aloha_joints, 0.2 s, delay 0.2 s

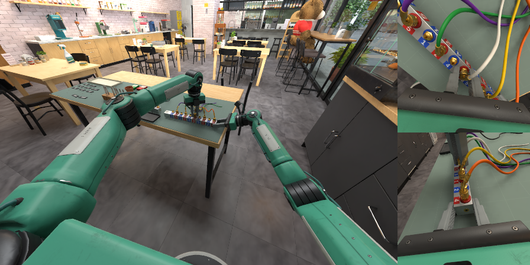R joints 58 3 -37 55 -89 66 -63, 767 91 20, 9 92 -38, 100 -10 0, 35. L joints 89 22 -83 51 -95 95 62, 785 222 50, 0 -1 -100, 55 -84 0, 18. Torso joints 474. Camera 139 23 472, 74 20 -64, 26 -97 0
[1.560, 0.389, -1.440, 0.897, -1.653, 1.659, 1.083, 0.16, 1.011, 0.059, -0.641, 0.959, -1.558, 1.155, -1.091, 0.32, 0.474]

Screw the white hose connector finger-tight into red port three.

[1.567, 0.386, -1.456, 0.894, -1.642, 1.655, 0.215, 0.07, 1.011, 0.061, -0.641, 0.962, -1.558, 1.154, -1.088, 0.22, 0.475]
